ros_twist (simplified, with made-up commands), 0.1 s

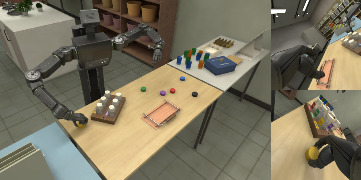R 508 -276 22, 0 0 -100, 0 100 0, 38, tips 12 14 104, 20 65 105, 5 65 105, -8 34 48, -18 34 43. L 401 358 252, 38 -32 -86, -66 55 -50, 49, tips 13 -8 105, 20 -70 105, 5 -70 105, -8 -34 55, -17 -32 50. Base. Camera 1409 -392 970, -68 40 -61, 49 87 2

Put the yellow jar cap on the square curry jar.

right_twist: {linear: {x: -0.008, y: 0.055, z: 0.102}, angular: {x: 0.00, y: 0.00, z: 0.26}}
right_gripper: {position: 0.022}
right_thumb: {thumb_x: 0.006, thumb_y: 0.085, thumb_z: -0.041}
right_index: {index_x: -0.006, index_y: -0.046, index_z: -0.016}
right_middle: {middle_x: -0.005, middle_y: -0.041, middle_z: -0.015}
right_ring: {ring_x: -0.009, ring_y: 0.012, ring_z: 0.000}
right_little: {little_x: 0.000, little_y: 0.000, little_z: 0.000}
left_twist: {linear: {x: 0.000, y: 0.000, z: 0.000}, angular: {x: 0.00, y: 0.00, z: 0.00}}
left_gripper: {position: 0.049}
left_thumb: {thumb_x: 0.000, thumb_y: 0.000, thumb_z: 0.000}
left_index: {index_x: 0.000, index_y: 0.000, index_z: 0.000}
left_middle: {middle_x: 0.000, middle_y: 0.000, middle_z: 0.000}
left_ring: {ring_x: 0.000, ring_y: 0.000, ring_z: 0.000}
left_little: {little_x: 0.000, little_y: 0.000, little_z: 0.000}
cmd_vel: {linear: {x: 0.000, y: 0.000}, angular: {z: 0.00}}
